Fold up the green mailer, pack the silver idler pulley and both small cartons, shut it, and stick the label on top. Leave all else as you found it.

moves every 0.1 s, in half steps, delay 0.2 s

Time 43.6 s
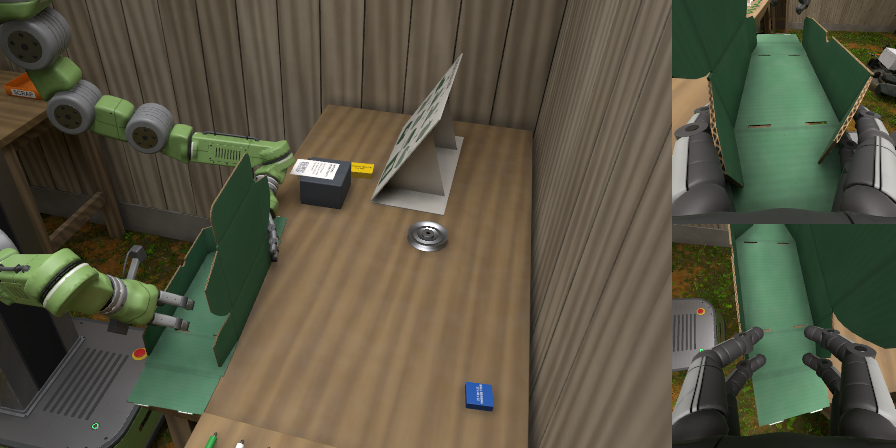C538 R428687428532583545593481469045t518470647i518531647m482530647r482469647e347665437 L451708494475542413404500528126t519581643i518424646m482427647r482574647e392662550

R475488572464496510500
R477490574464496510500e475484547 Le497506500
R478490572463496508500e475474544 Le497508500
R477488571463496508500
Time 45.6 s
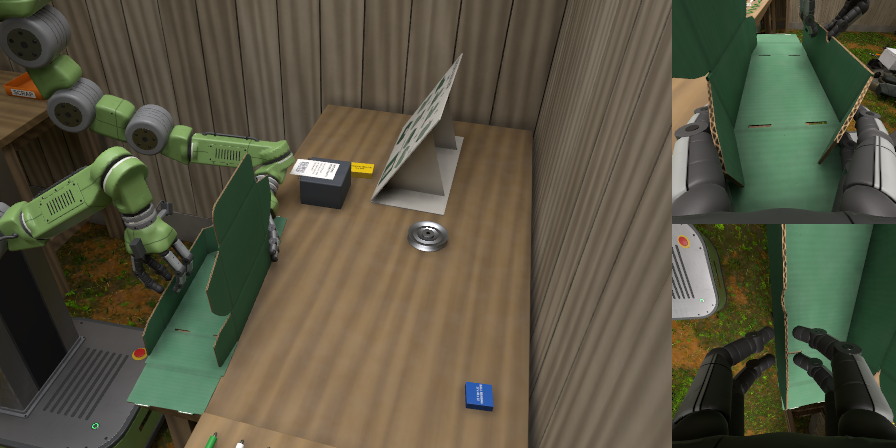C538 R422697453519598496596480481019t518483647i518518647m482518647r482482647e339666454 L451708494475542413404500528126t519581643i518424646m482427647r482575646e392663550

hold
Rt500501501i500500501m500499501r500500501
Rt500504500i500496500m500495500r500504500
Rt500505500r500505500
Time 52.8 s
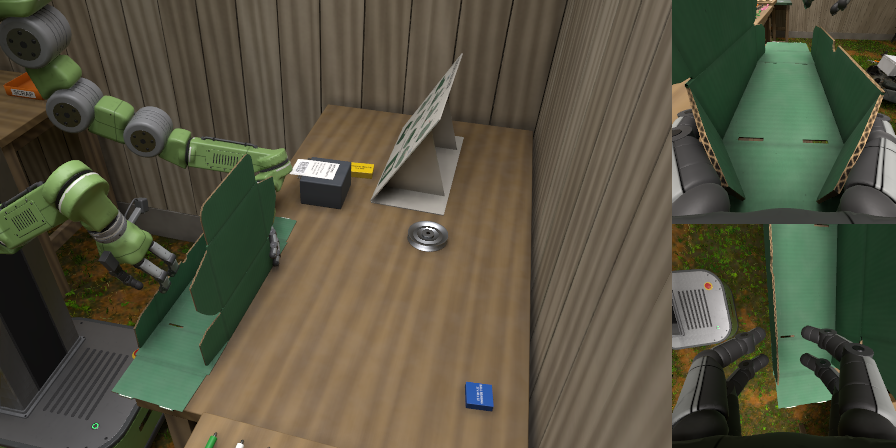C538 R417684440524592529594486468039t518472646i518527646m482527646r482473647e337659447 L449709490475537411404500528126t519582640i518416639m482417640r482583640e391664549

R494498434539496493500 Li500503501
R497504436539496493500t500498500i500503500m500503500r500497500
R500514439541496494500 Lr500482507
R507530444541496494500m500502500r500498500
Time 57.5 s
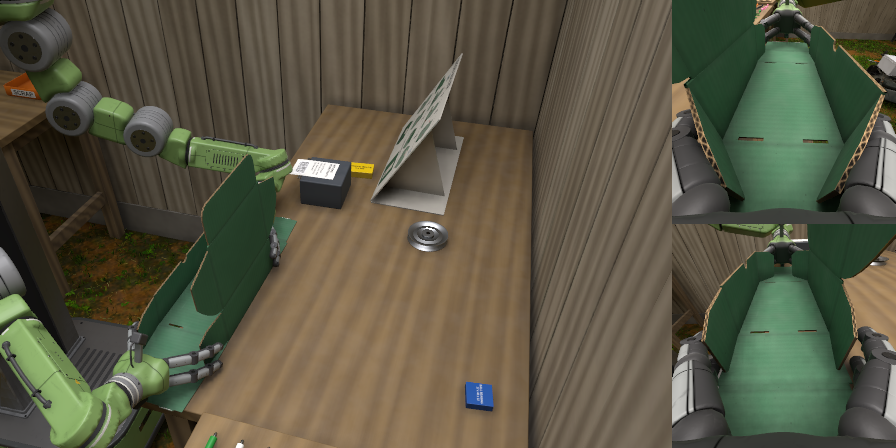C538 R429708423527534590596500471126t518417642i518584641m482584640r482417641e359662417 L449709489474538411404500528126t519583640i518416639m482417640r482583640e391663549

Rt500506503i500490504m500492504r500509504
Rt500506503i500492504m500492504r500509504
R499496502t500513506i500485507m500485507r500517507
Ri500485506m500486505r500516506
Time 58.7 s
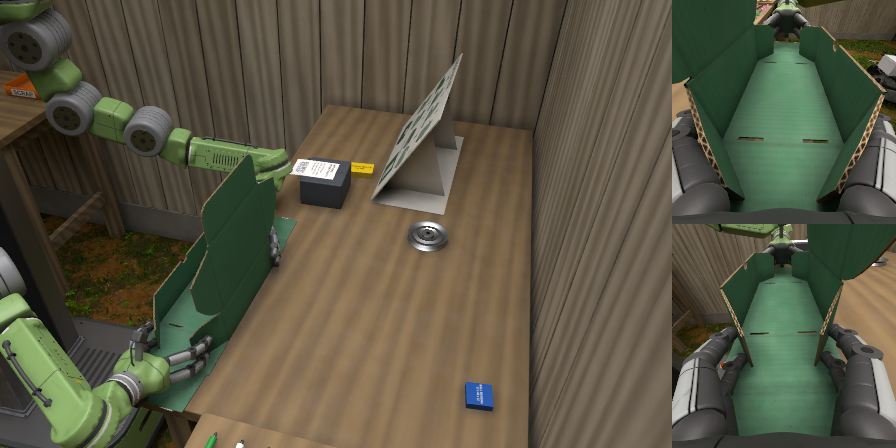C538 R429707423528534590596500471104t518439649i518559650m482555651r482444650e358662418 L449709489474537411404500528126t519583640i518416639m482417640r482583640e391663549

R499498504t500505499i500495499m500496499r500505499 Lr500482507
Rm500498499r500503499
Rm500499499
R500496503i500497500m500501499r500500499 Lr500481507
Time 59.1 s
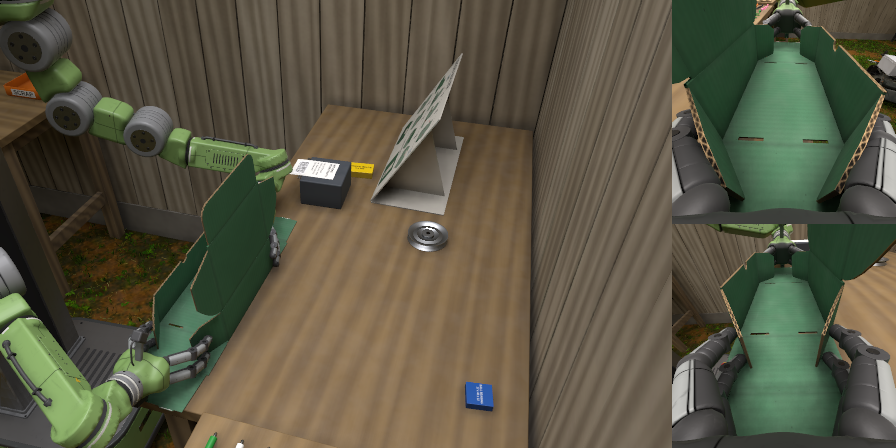C538 R429707424527534590596501471103t518440648i518559648m482555649r482445648e358662418 L449709489474538411404500528126t519583640i518416639m482417640r482583640e391663549

Rt500501500i500498500m500503499r500499500
R499496504i500499499r500498499
Rt500502500i500495500m500499500r500502500
R499498507t500503500i500494500
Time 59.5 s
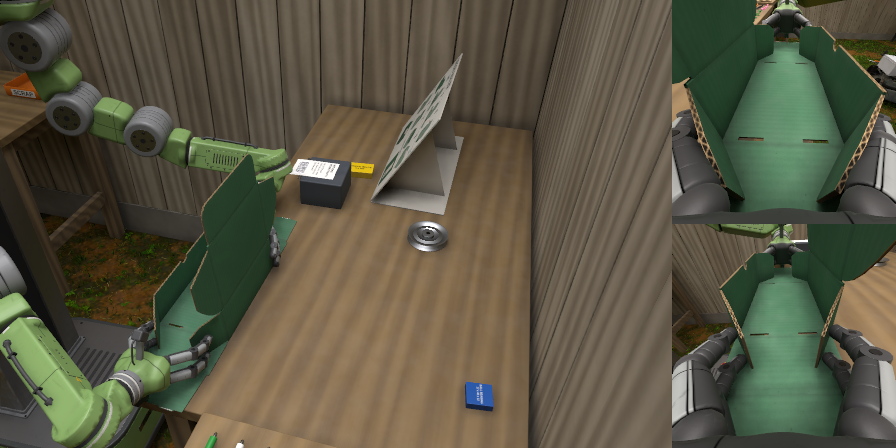C538 R430707424527534590596500471103t518440647i518559647m482557648r482444648e358662418 L449709489474538411404500528126t519583640i518416639m482417640r482583640e391663549

Rt500505500i500491501m500494500r500506500 Lr500482507
R501498508
R501498508t501508500i500489501m500493500r500507500
R501498508t501508500i500490500r500506500 Lr500481507
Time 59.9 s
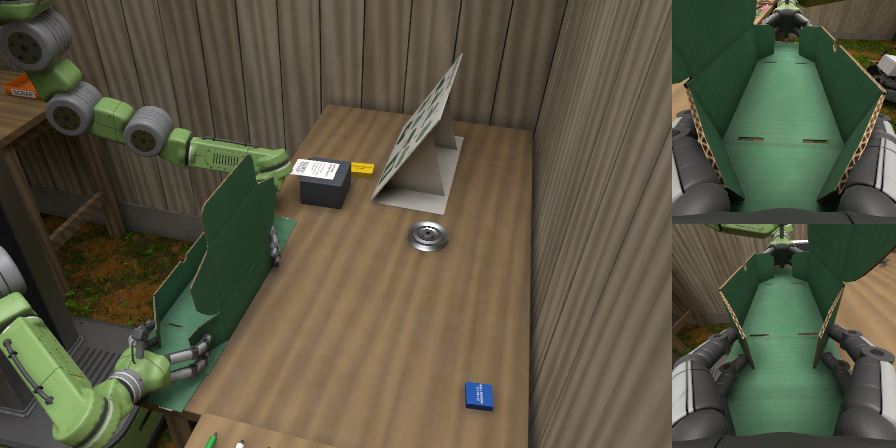C538 R430707425527534590596500471098t518442647i518555647m482553648r482448647e358662418 L449709489474538411404500528126t519583640i518416639m482417640r482583640e391663549

R501498511i500491500m500495500r500506500
R503498515t500507500i500491500m500495499r500505500
R505498522t500508500i500490500m500495499r500505500
R506498531t500508500i500491500m500494499r500506499
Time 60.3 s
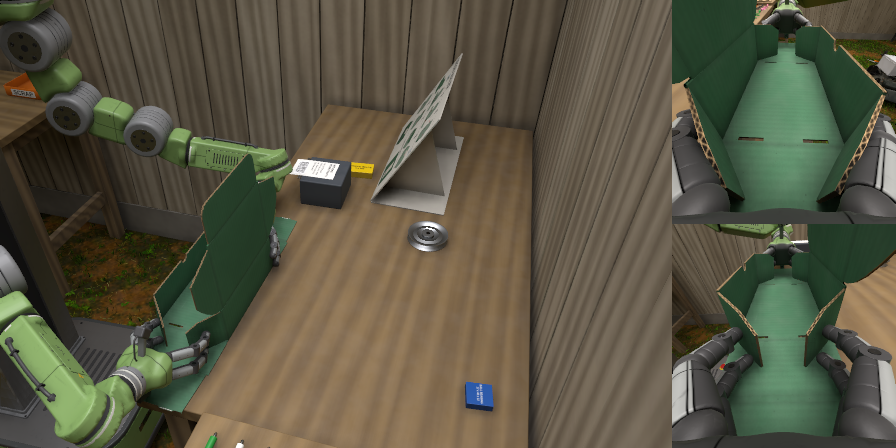C538 R430707426527534590596500471085t519448647i518549647m482547648r482454647e358663420 L449709490474537411404500528126t519583640i518416639m482417640r482583640e391663549

R510498549t500507500i500492500m500495500r500506499 Lr500482507
R515498568t500506500i500493500m500495500 Lm500518507
R517498575m500496500r500503500
R516498569t500501500i500498500m500500499r500499500 Lm500519507
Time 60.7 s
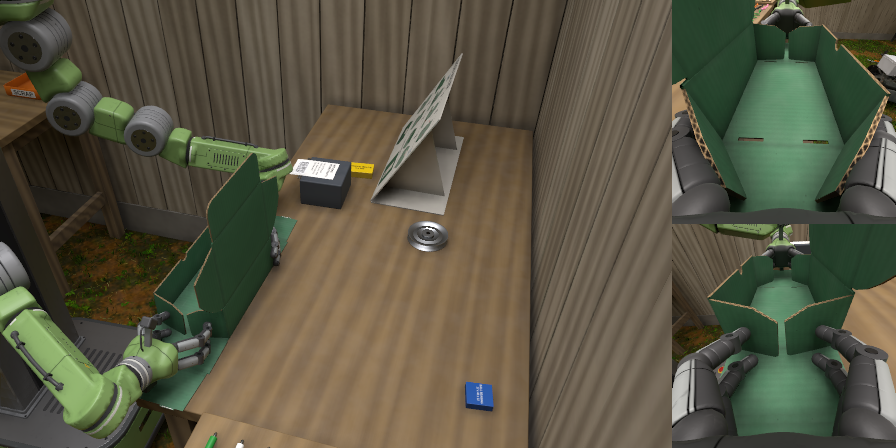C538 R432707434528534590595500470071t518456646i518542646m482541647r482461646e357665424 L450709490474538411404500528126t518584639i518415638m482417640r482583640e391663549

R511498547t500498500i500503500m500503500r500497500 Lr500481507
R504498521t500496500i500505500m500505500r500495500
R492496481t500496500i500506500m500505500r500495500
R482494439t500496500i500505500r500496500
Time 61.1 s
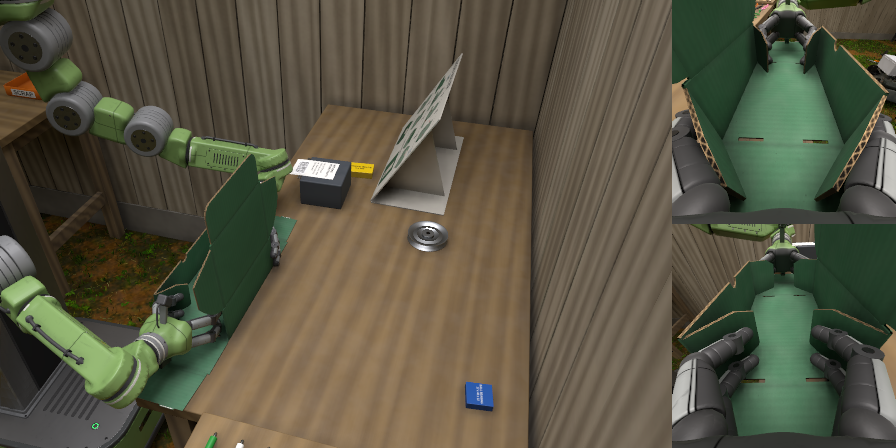C538 R435706444527534590596500471067t518457646i518540646m482542647r482459646e356667430 L450709490475538411404500528126t518583640i518415638m482417640r482583640e391663549

R475492413498500499500i500505500m500503500r500497500
R471490405497498498500
R471486418492494491500t500497500i500504500m500504500r500496500
R472482439485488480500t500498500
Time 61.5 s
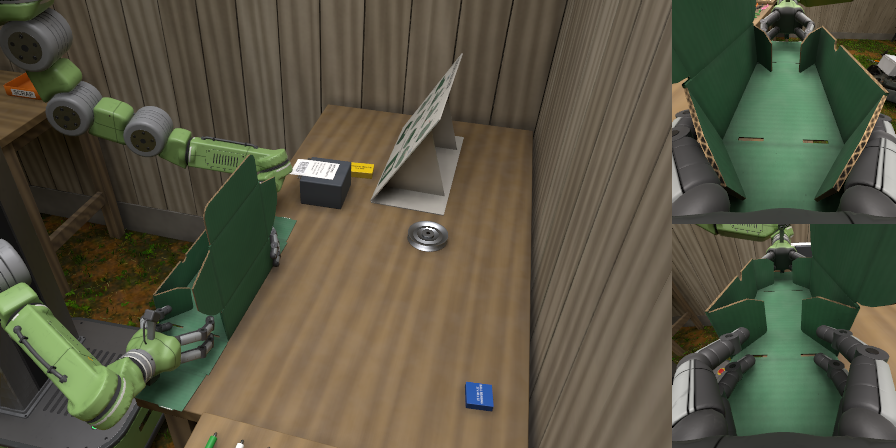C538 R431705431528535590596500470075t518454646i518545646m482545647r482455646e357664424 L449709490474538411404500528126t518583640i518415638m482417640r482583640e391664549

R474480459480484474500
R477480468478482473500
R478480473479482475500
R479478475479482475500
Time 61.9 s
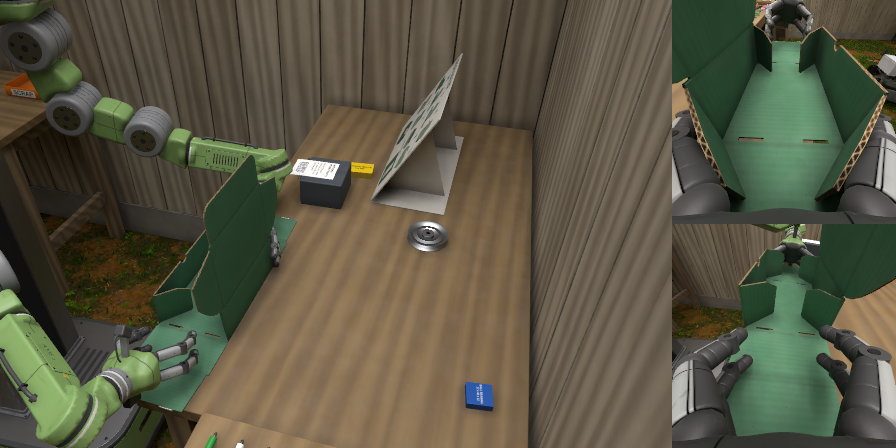C538 R426702418525541588596481481080t518452646i518548646m482548647r482452646e357659417 L449709489474538411404500528126t518583640i518415638m482417640r482583640e391663549

R479480475478482473500
R479480475478482473500
R479480475480484474500
R477482477480484474500t500502500i500499500m500499500r500501500e491480498
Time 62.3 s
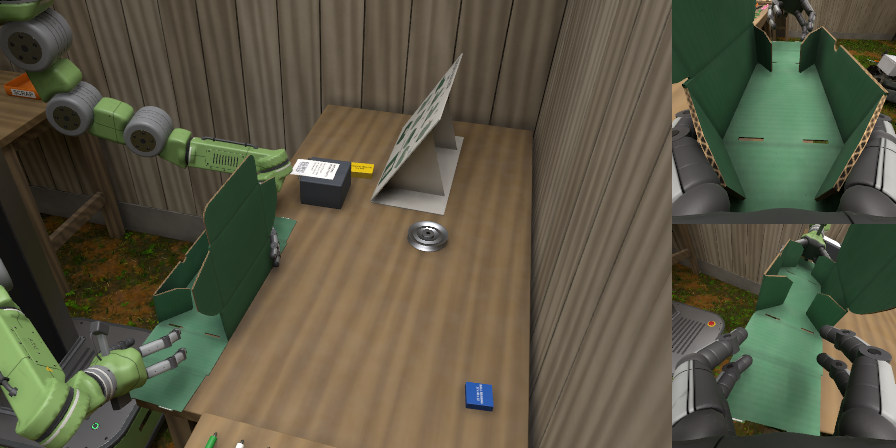C538 R422698412523550584592461497080t518452646i518548646m482548647r482452646e355657416 L449709489474538411404500528126t518583640i518415638m482417640r482583640e391663549

R475486477480482474500t500506500i500495500m500495500r500505500e488478498 Le503502500
R473490479478482473500e486484502
R469498481480482474500i500495500m500495500r500505500e482494506 Le503506500
R469500481478482473500t500504500i500495500m500495500r500505500e481496508 Le503502500
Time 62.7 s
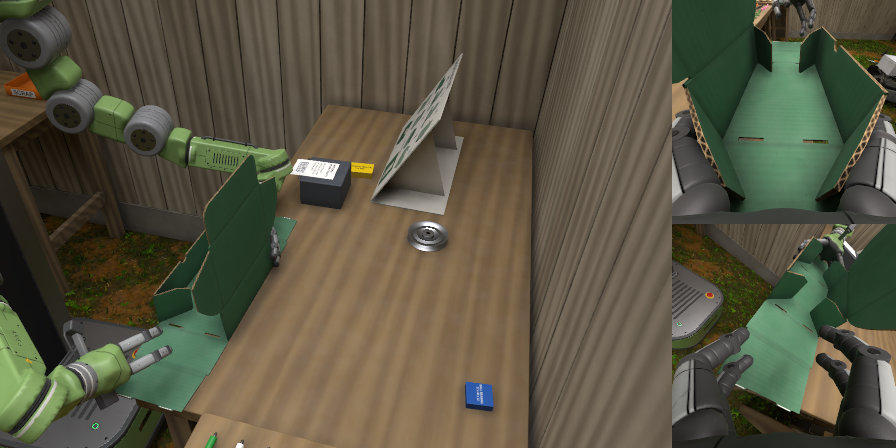C538 R417696407524557579583446515072t518456646i518545646m482545646r482455646e352653416 L449709489474537411404500528126t518583640i518415638m482417640r482583640e391664549

R467504484480482474500t500504500i500495500m500495500r500505500e478504511
R466506485480484474500t500501500i500498500m500498500r500502500e477506513 Le503502500
R466506485480484474500t500505500i500492500m500493500r500508500e476510514
R464508484478482473500t500502500i500498500m500498500r500502500e476510514
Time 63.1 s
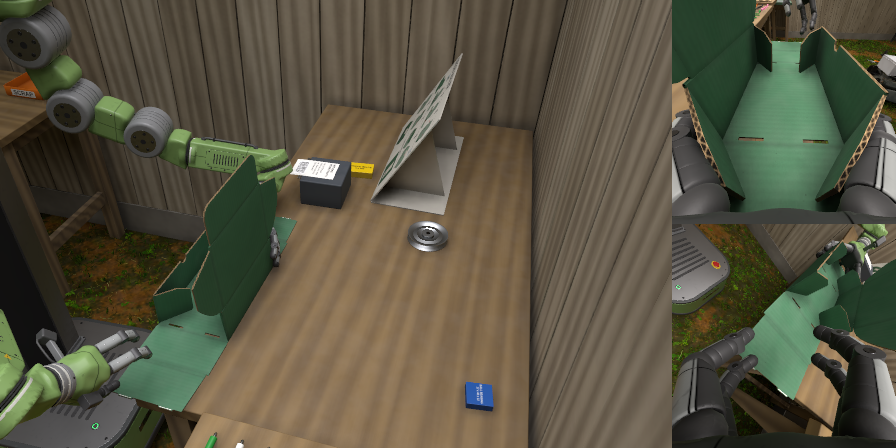C538 R411697403526563573568434533064t518460646i518540646m482540647r482460646e347653419 L449709489474537411404500528126t518583640i518415638m482417640r482583640e391664549

R465508483478482473500t500505500i500493500m500493500r500507500e477508513 Le503500500
R467508484480482474500t500499500i500502500m500501500r500499500e477510513
R466508485479482475500i500502500e476514514
R464508484479482475500r500497500e475512516 Le503494500
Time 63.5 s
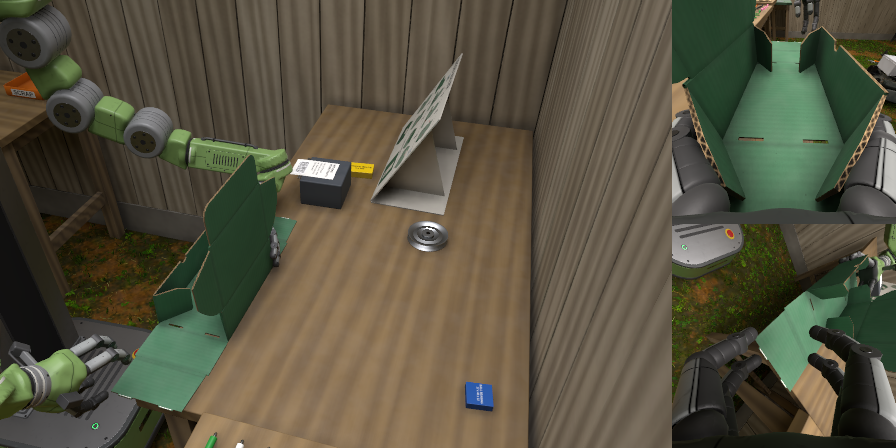C538 R404699399531568566549429550055t518464646i518535647m482536647r482465646e342655422 L449709489474537411404500528126t518583640i518415638m482417640r482583640e391664549

R473504489485488480500e481506511 Le504494501
R487502494493494489500
hold
hold
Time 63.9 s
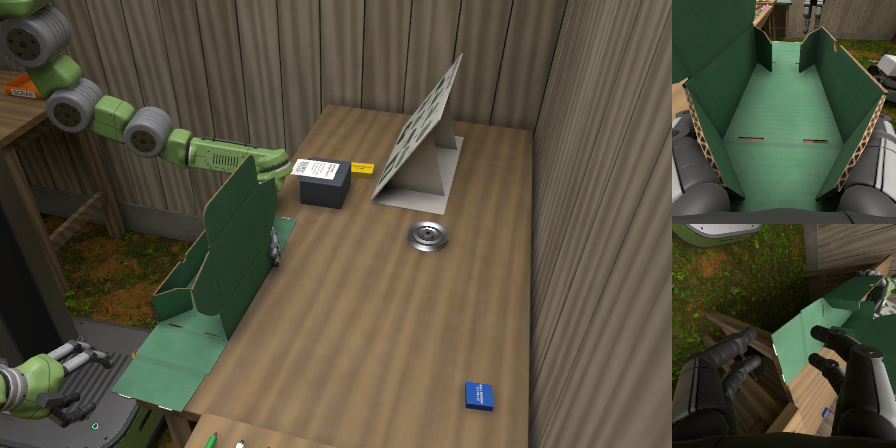C538 R399701396535571562535429562060t518462646i518538646m482538647r482462646e338657424 L449709489474537411404500528126t518583640i518415638m482417640r482583640e391664549

R498504499
R494532485507500498500e503508480 Lm500516506r500484506
R488566470513500493500e507512459 Lt500499501i500502502m500515506r500485506
R489586466515500491500e509522451 Lr500486506e503496500
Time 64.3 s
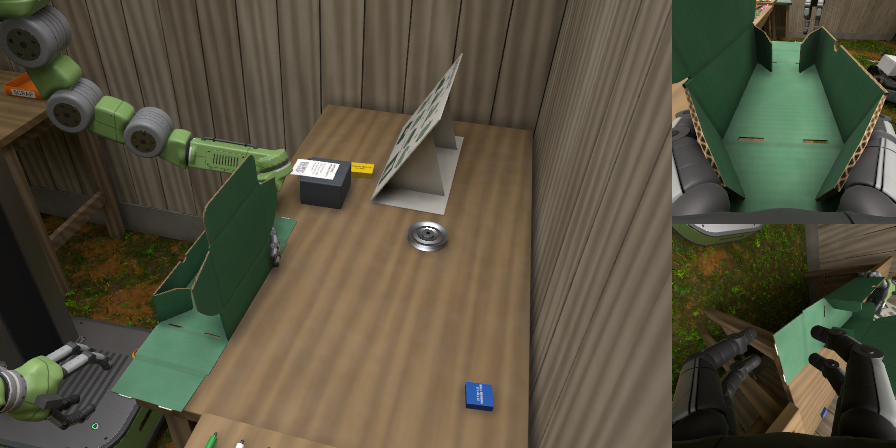C538 R399703395535570563534428561060t518462646i518538646m482538647r482462646e338658422 L449709489474537411404500528126t518583640i518415638m482417640r482583640e391664549

R494588472513502490500 Lt500499500i500502501m500514506
R498588486512502492500 Lt500499500r500486505
R502582504509502495500
R509552527505502497500
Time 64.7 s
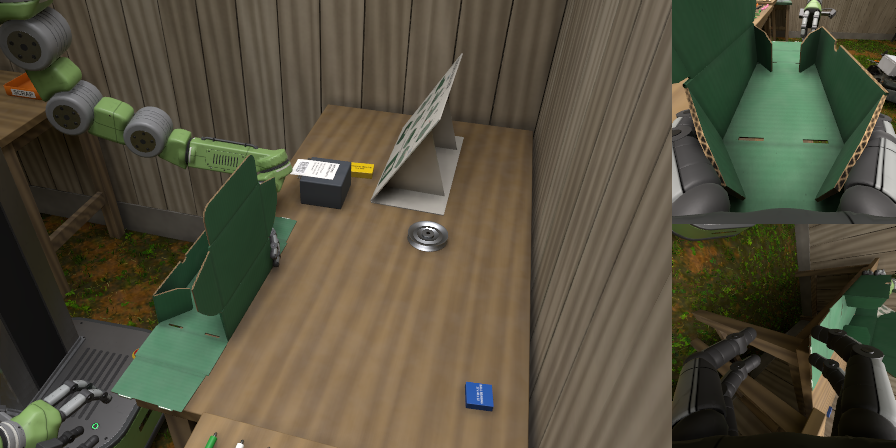C538 R398721390539560570529420552060t518462646i518538646m482538647r482462646e340663413 L449709489474538411404500528126t518584639i518415639m482417640r482583640e391664549

R517522549
R520504562 Lr500487506
R519494559498498499500
R514468537501490498500
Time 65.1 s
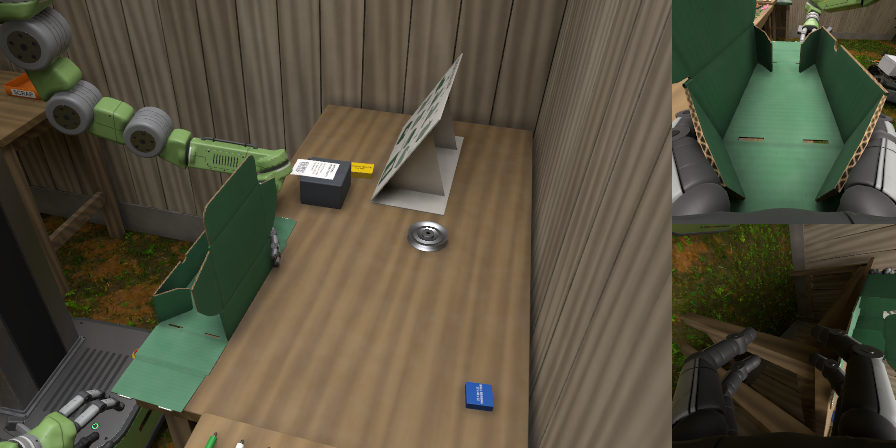C538 R401728398540557571529418550060t518462646i518538646m482538647r482462646e340669418 L449709489474537411404500528126t518584639i518415638m482417640r482583640e391664549

R510438516503482500500 Lr500486506
R509418507501476498500
R511412512500474500500
R513410516500472500500
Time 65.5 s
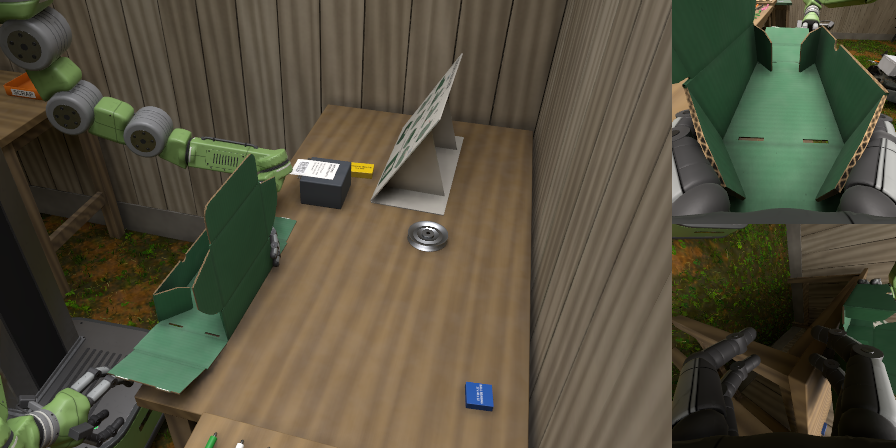C538 R403718403533557576523418552060t518462646i518538646m482538647r482462646e342663419 L450709489475537411404500527126t518584639i518415638m482417640r482583640e391664549

R517410521499472502500 Li500501501m500510504r500489504
R525416530493476502500 Lt500499500i500501500m500503501r500497501
R533428539488484503500 Lt500501500i500499500m500499500r500501500
R538442546488492503500 L496500499t500502499i500499499m500499499r500502499
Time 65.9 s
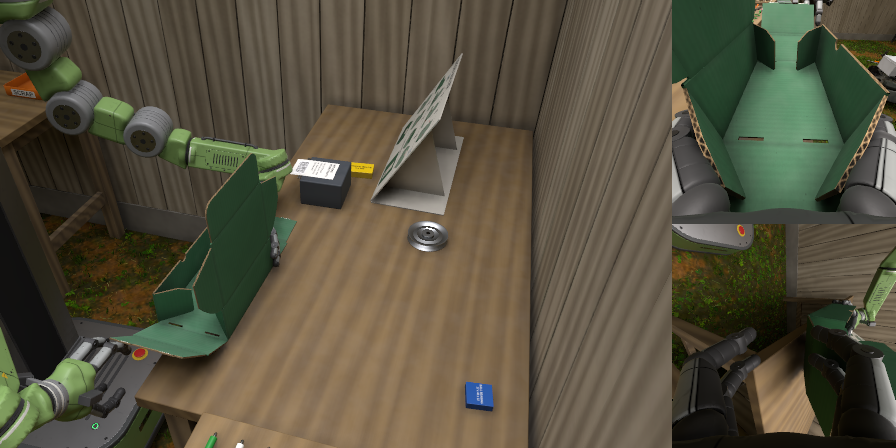C538 R407700407518559579514419557060t518462646i518538646m482537647r482462646e348648418 L449709489474537411404500528126t518584639i518414638m482416640r482584640e391664549

R541458551488500503500 L495498496t500503498i500498499m500498499r500502499
R542480554488508503500 Lt500503498i500498499m500498498r500502498
R542498557488514503500m500502500 Lt500503497i500497498m500497497r500503497
R536504554493516502500e493544538 Lt500503498i500497499m500498498e503496500
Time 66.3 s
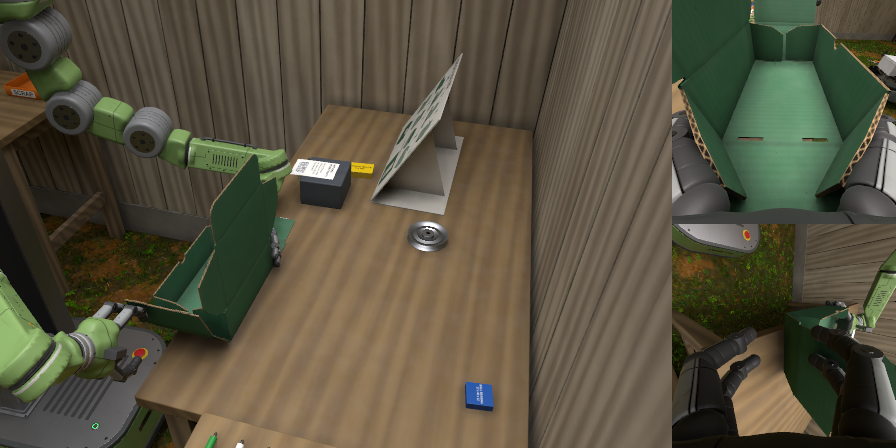C538 R415692417516567573515426565060t518462646i518538646m482537647r482462646e350646425 L449709489475537411404500528126t518587637i518411636m482413638r482586639e391664548

R529502554497512500500 Lt500502498
R520498549m500501500 Li500499500
R516492544504502498500 Lt500504498r500501500
R511494534m500499500 Li500499499m500505504r500496504
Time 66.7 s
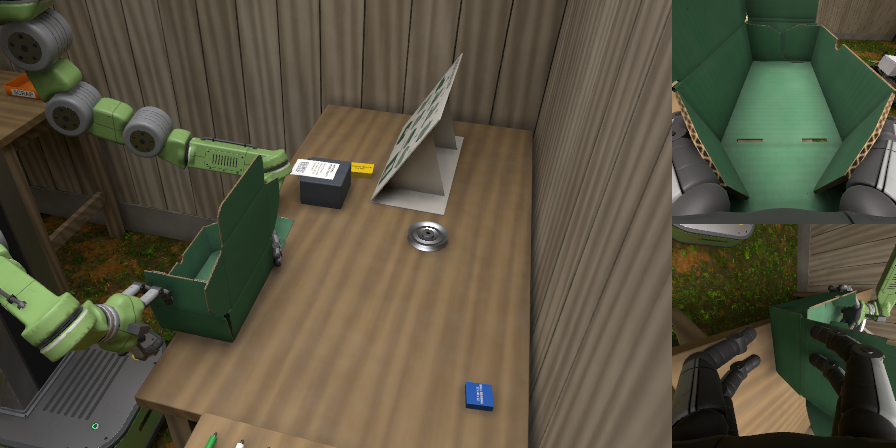C538 R422692427521570569521428567059t518462646i518537646m482539647r482462646e348652432 L449709489474537411404500528126t518590635i518408635m482412636r482588637e391664548

R508494529 Lt500502499i500501500m500498499r500502499
R508496537i500503501 Lt500497502i500506504m500503502r500497502
R515498548i500504501 Lt500495503i500508505m500504502r500496501
R530506542494500501500i500505501m500503501 Lt500494504i500508505m500506504r500494503
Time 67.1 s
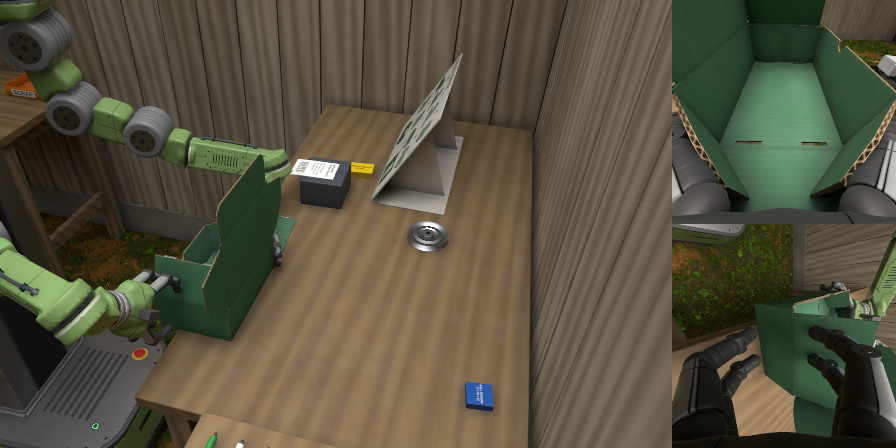C538 R424691434521568570521427565058t518462646i518535646m482535646r482462646e348653434 L449709489475537411404500527126t518593634i518408634m482411637r482588637e391664548

R543516529486500504500m500504501 L497500498m500505503
R538518520478502505500i500504500
R522516515469504506500i500501500m500502500 Lt500498501
R504512514463506504500i500499500m500501500 Li500504502
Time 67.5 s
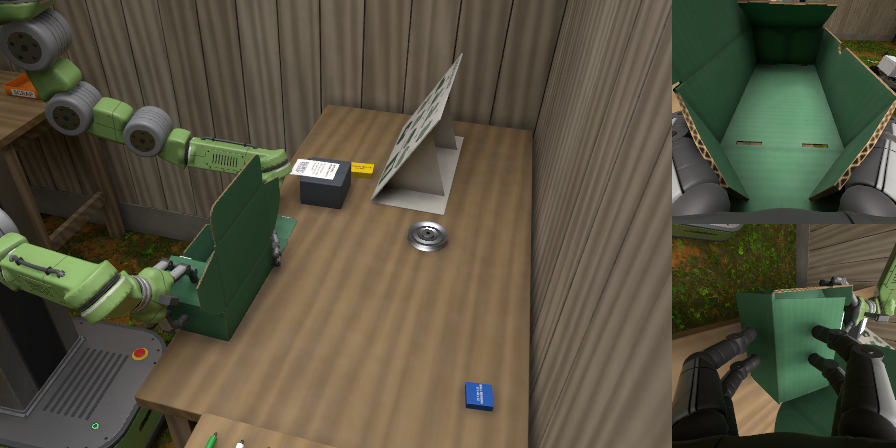C538 R431693440520573566522431569062t518462646i518540647m482538647r482462646e350654436 L449708489475537411404500527126t518589636i518410636m482413638r482585639e391664548

R497508513461506504500i500498500
R493510512459504503500i500497500m500499500 Lr500496502
R493510512460504502500
R492512514459504500500
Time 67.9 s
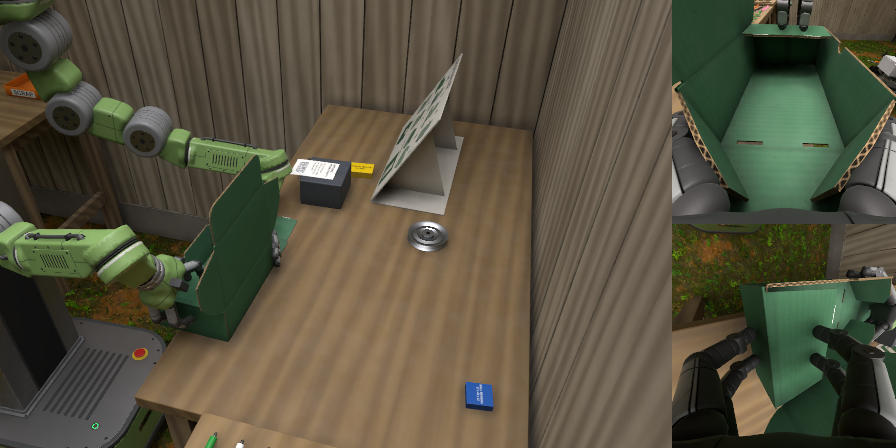C538 R432696442519589542527454585062t518462646i518540647m482540647r482462646e349656443 L449709489475537411404500528126t518588636i518411637m482414638r482585639e391664548

R493512512460504499500i500498500m500499500
R491512511460504499500i500498500
R493512509463502498500 Lr500495503
R494508508476502498500
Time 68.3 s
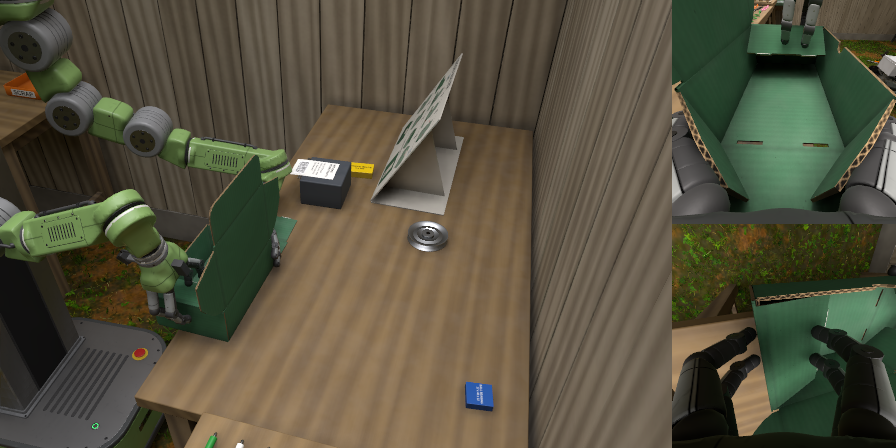C538 R431699444520596518529476593061t518462646i518538647m482539647r482462646e346659448 L449709489475537411404500528126t518588636i518412637m482414638r482585639e391664548

Ri500498500
R498500499498500499500 Lm500504502r500494503
Lt500498501i500505503m500505502r500493503
Lt500497502i500507504m500507503r500491504
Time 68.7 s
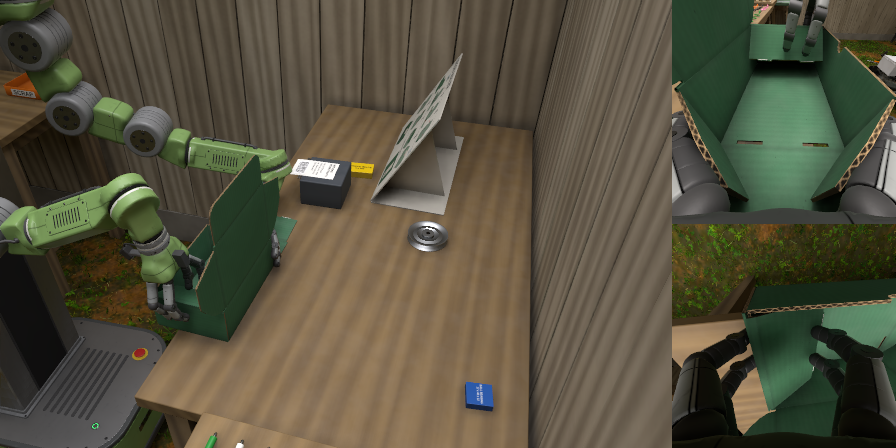C538 R430700444521598504530489595061t518462646i518538647m482539647r482462646e344661451 L449709489474537411404500528126t518588636i518412637m482414638r482585639e391664548

R498502499t500503500i500499500m500497500r500503500 Lt500496502i500508504m500508503r500490504
R497504498496500499500t500505500m500495500r500505500 Lt500496502i500509505m500509504r500488505
R495508496494500498500i500500501m500495500 Lt500496502i500510505m500510505r500487505
R495510496494500495500t500499500i500499500m500495500r500505500 Lt500496502i500511505m500512505r500485506
R494510498494500495500i500499500m500495500r500505500 Li500513506m500514506r500483507
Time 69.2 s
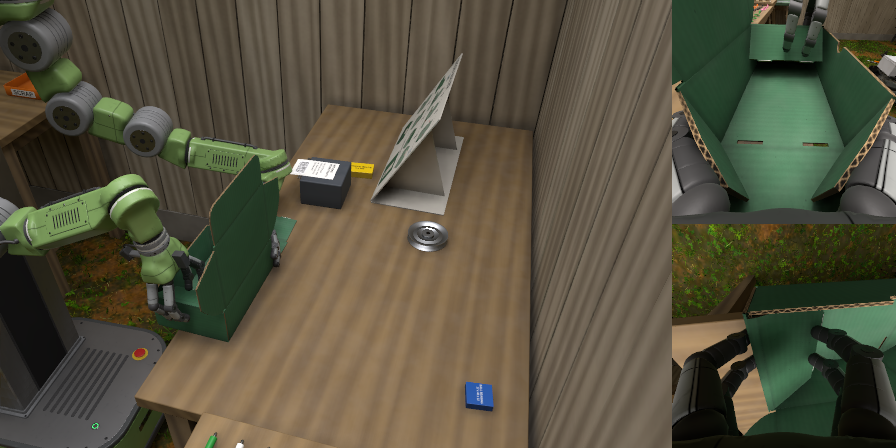C538 R430700444521598503530490595059t518463647i518538647m482537647r482464646e343662451 L449709489474537411404500528126t518586637i518413637m482415638r482584639e391664548

R496510499494500495500i500499500m500495500r500505500 Lt500495503i500514506m500515506r500481507
R495510496493500497500t500504499i500495499m500496499r500504499 Lt500495503i500514507m500516507r500479508
R495510496493500497500t500508499i500490499m500492498r500508498 Lt500494503i500515507m500518507r500478508
R495512496493500497500t500508499 Lt500493503i500516507m500519507r500476508
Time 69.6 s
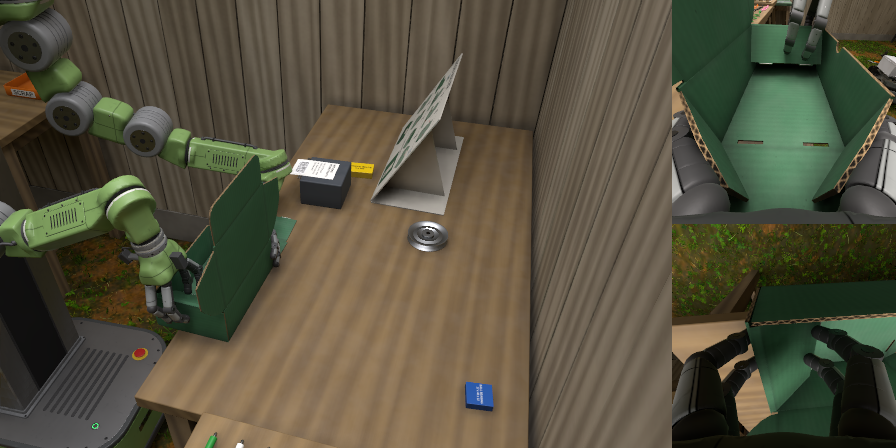C538 R430702443525597499530494595060t518463646i518539647m482531647r482468647e340664452 L449709489474537411404500528126t518585638i518415638m482416639r482584640e391664548

R495510496494500495500t500506500i500491499m500493499r500507499 Li500518507m500521507r500474508
R495510496494500495500i500493499m500495499r500507499 Lt500492504i500519508m500522508r500472509
R495510496494500495500t500506499i500490498m500492498r500510498 Lt500491504i500520508m500524508r500470509
R495508496493500497500t500507499i500489498m500490498r500512498 Li500521508m500525508r500468509
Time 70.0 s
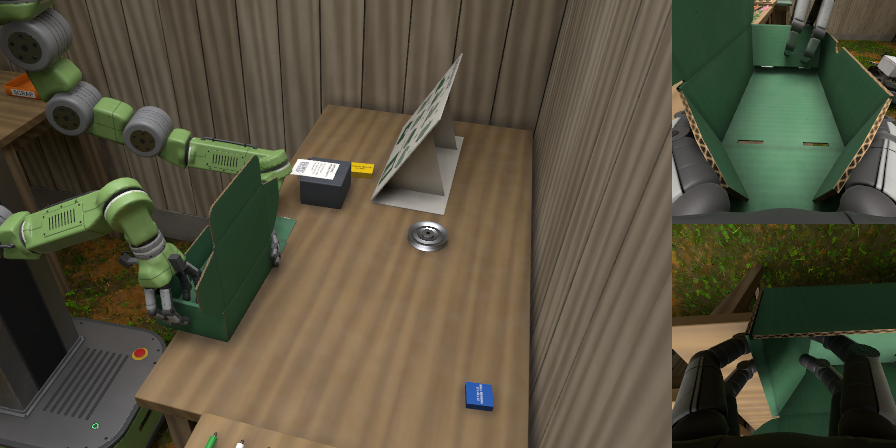C538 R429704442527596494530498595045t518471646i518532646m482525645r482472645e338666453 L449709489474537411404500528126t518584638i518415638m482416639r482583640e391664548

R495506493495500496500t500508499i500488498m500489498r500513498 Lt500490505i500523509m500527509r500467510
R495504493t500508499i500489498m500489498r500514497 Lt500489505i500524509m500528509r500465510
R495504493500500497500t500509498i500489498m500489497r500515496 Lt500488505i500525509m500530509r500463510
R495504496t500509498i500490498m500488497r500516496 Lt500487505i500527509m500531509r500462509
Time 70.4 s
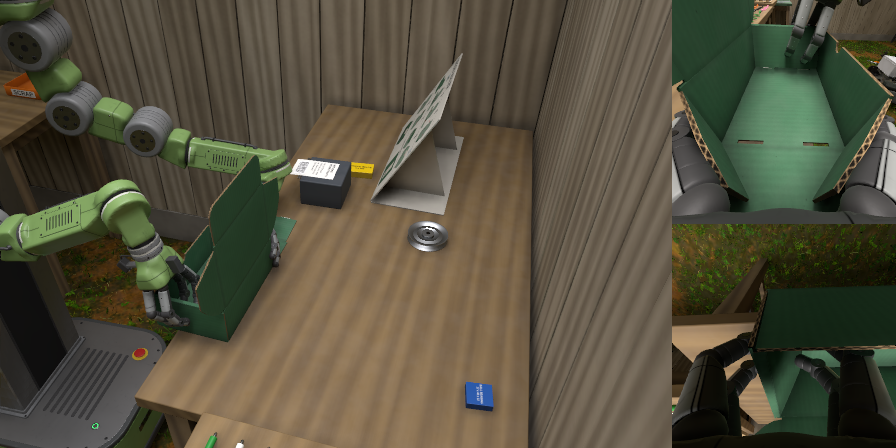C538 R428706441530595490530501595029t518478645i518523645m482518644r482479645e336668453 L449709489474537411404500528126t518584639i518416638m482416639r482583640e391663548

R495504496t500509497i500490497m500486495r500517495 Li500528509m500533509r500460509
R495506493501500498500i500488497m500484495r500517495 Lt500486506i500530510m500535510r500458510
R493510492500500497500t500509497i500486496m500482493r500518494 Lt500485506i500531510m500536510r500456510
R495514491t500509497i500484495m500481492r500518493 Lt500484506i500532510m500538510r500454509
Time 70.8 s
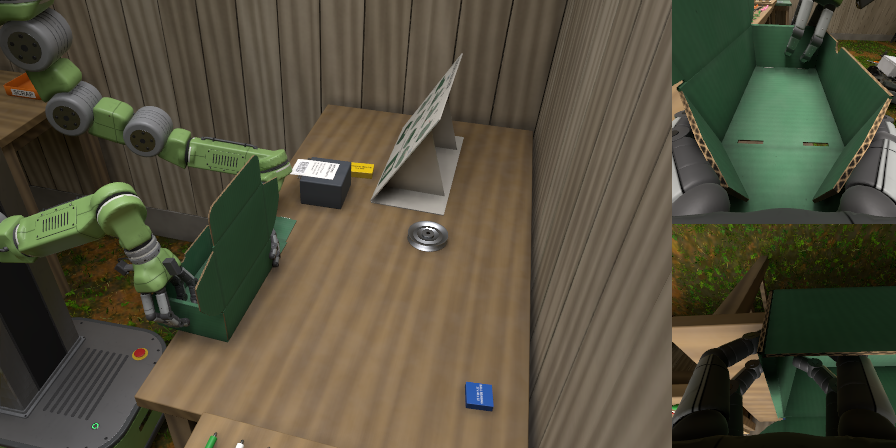C538 R428706440531595490530500596023t518482645i518521644m482517645r482482645e335668453 L449709489474537411404500528126t518583639i518416638m482417639r482583640e391663548

Rt500510497i500482494m500479491r500519492 Lr500456510
R495516493t500510496i500481493m500477490r500520491 Lt500488505i500524509m500528509r500467509
Rt500511496i500479493m500476489r500521491 Lt500496502i500508504m500509504r500489505
Ri500478492m500475488r500522490 L500500503501500498500t500501500i500500501m500499500r500501500
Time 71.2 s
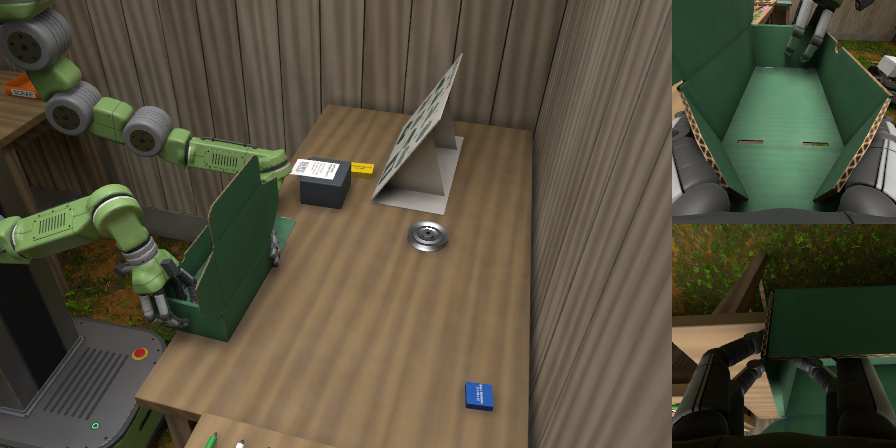C538 R428706440533594490529500596022t518483644i518521645m482517645r482484645e334669453 L449708489474537411404500528126t518583639i518416638m482417639r482583640e391664548

Rt500512495i500477492m500474488r500523490 L511498522504500498500i500501500m500501500r500499500
R495514493t500513495i500477492m500474488r500524489 L519494541t500501501i500500501m500501501r500497502
Ri500477491m500473487r500525488 L519492541504500498500t500490505i500516507m500518507r500481507
Rt500513494i500476490m500473486r500526487 L510496526t500479508i500531510m500534510r500465510
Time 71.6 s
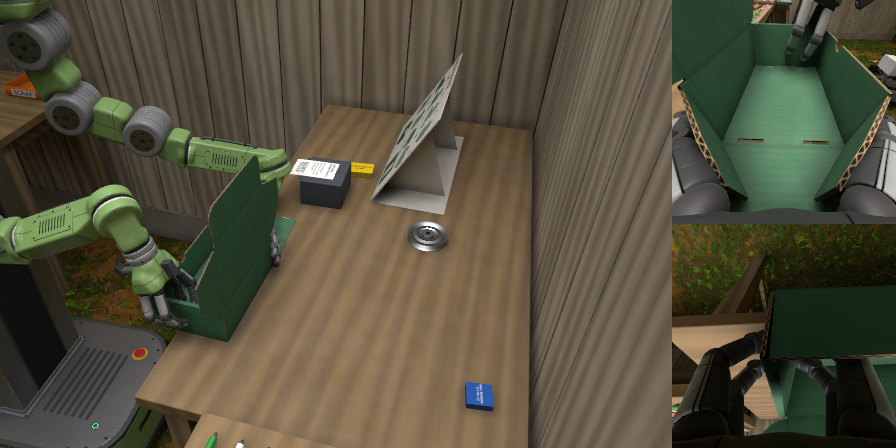C538 R428706440533594490530499596020t518484644i518520644m482516644r482484644e334669453 L450708492475539411404500528126t518585638i518415638m482416639r482584640e393662550

Rt500513494i500480491m500475487r500526487 L506496512t500475508i500537509m500539509r500461508
Rt500510495i500488495r500523488 L502496507t500477508i500532508m500529507r500468507
Ri500487494m500479489r500524487 L500500503501500498500t500481508i500523508m500510505r500481505
Rt500510495i500485493m500478488r500526486 L499500502t500492504i500506504m500497502r500498502
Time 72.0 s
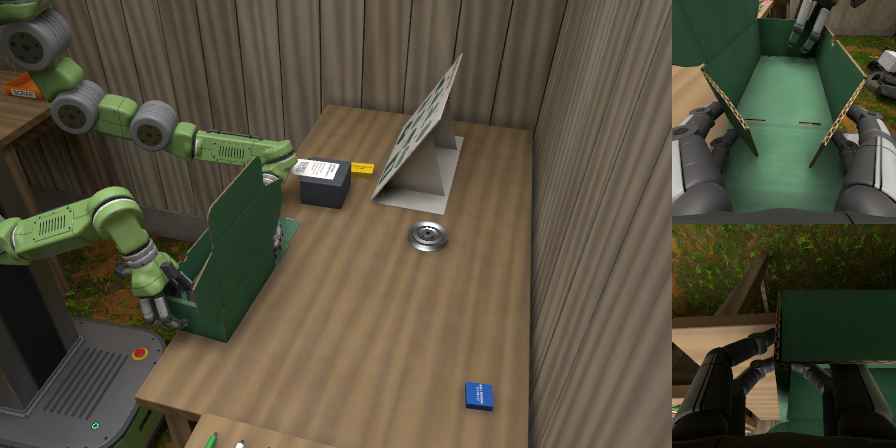C538 R428707439533594489530500595004t518490642i518510641m482508641r482489642e333669453 L453707497475540412404500528117t518570645i518436646m482447649r482557648e395661551

Rt500511495i500483492r500527485 L500502500503498500500t500502499i500494499m500495499r500505499
Rm500478487 L500502500t500508496i500490495m500496497r500508497
L502502501
Rt500510495 L500500503i500494497
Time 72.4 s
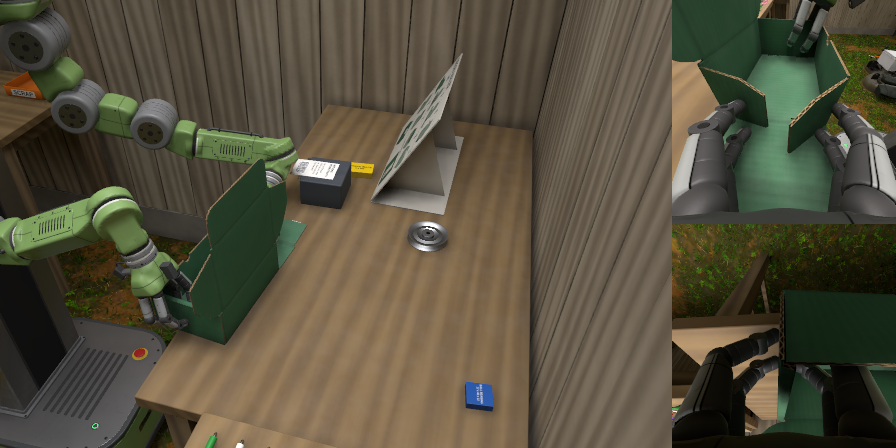C538 R428707439533594489530500595004t518490642i518510641m482508642r482489642e333669453 L453707498475541412404500527103t518564649i518445650m482450651r482551651e395661552

Rm500477487 L501500506501500498500t500500499
L499498507503500500500t500489503i500509500m500509499r500490499
Rr500528485 L501498506t500487503i500511500r500490499
L501498506t500488502i500512500m500508499r500490499
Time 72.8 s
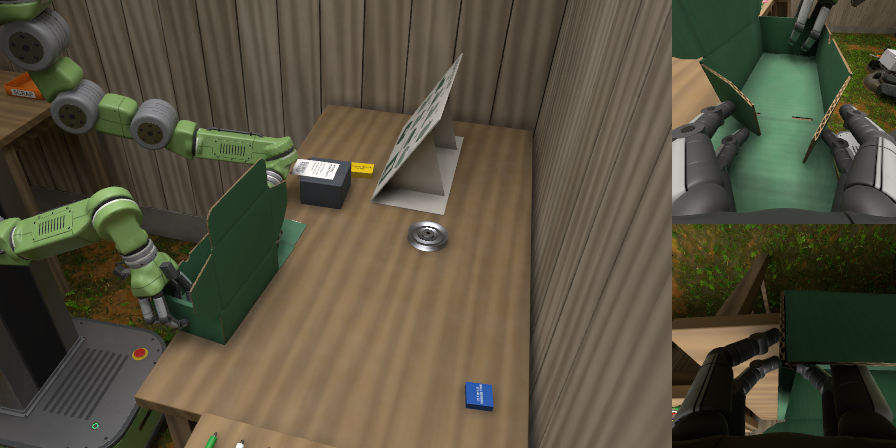C538 R428707439533594489530500595004t518490642i518510641m482508642r482489642e333669453 L453707499476541412404501527116t518569646i518438646m482448649r482556649e394660552

L501498506501498498500t500491500i500508500m500502500r500494500
L501498506t500492500i500506500r500499500
L501498506
L501498506t500488498i500511500m500508499r500493500
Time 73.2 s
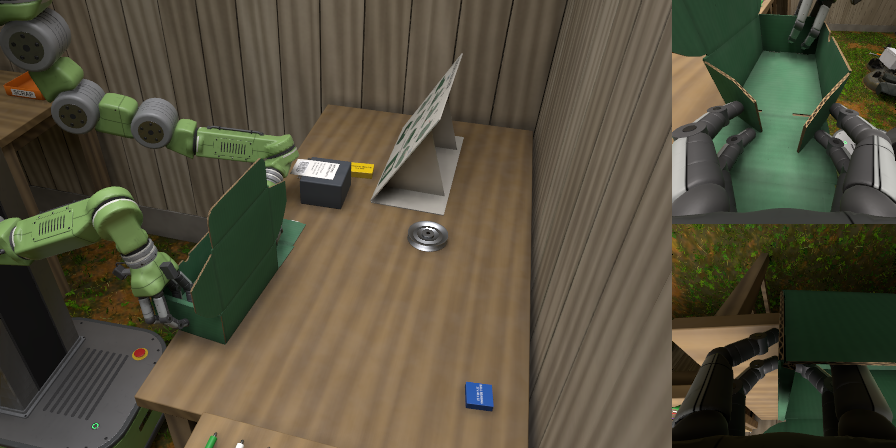C538 R428707439533594489530500595004t518490642i518510641m482508642r482489642e333669453 L454707501476543413403500526093t518557648i518448646m482457648r482546648e394661553

L501498506503500500500t500492498i500505500m500503499r500499500
L502498504t500489498i500512500m500510499r500491500
L502498504t500497500i500504500m500501500r500499500
L501498506t500490499i500513499m500511499r500489499
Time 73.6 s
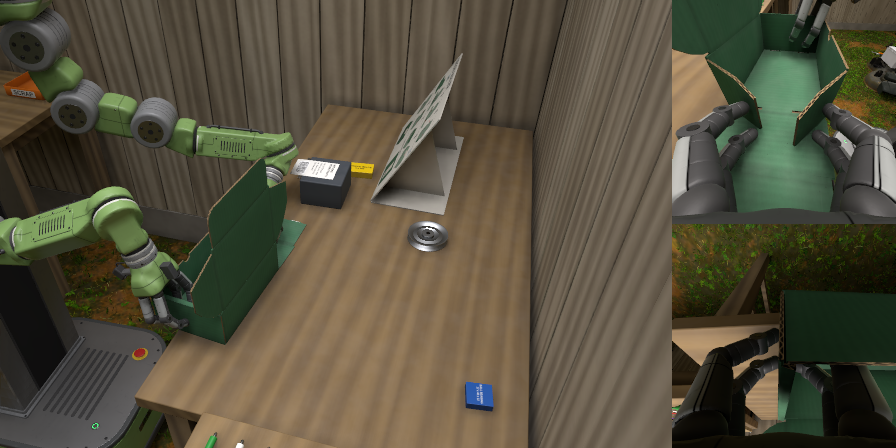C538 R428707439533594489530500595004t518490642i518510641m482508642r482489642e333669453 L454707502477543413403500526078t518549647i518455646m482461648r482543648e394660553

Lt500496500i500505500m500503500r500498500
L500498503t500489499i500513500m500511499r500489499
Ri500484493 Lt500496500i500504501m500502500r500498500
Lt500487498i500513499m500511499r500489499
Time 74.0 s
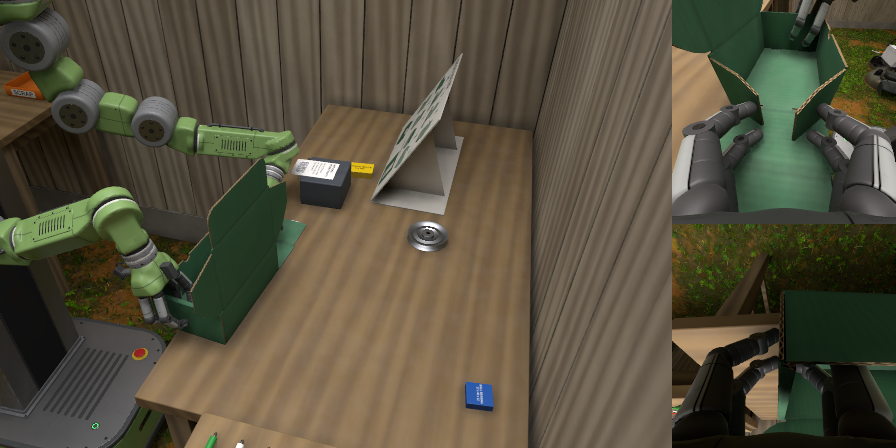C538 R428707439533594489530500595004t518490642i518510641m482508642r482489642e333669453 L454707503477544413403500526063t518543646i518463646m482468647r482536647e395660554

L498498496t500495499i500505500m500502500r500498500
Rr500528484 L496500492t500487497i500513499m500510499r500490499
L494500485497500500500t500496499i500503500m500502500r500498500
L493500479494502501500t500488497i500511499m500510499r500490499
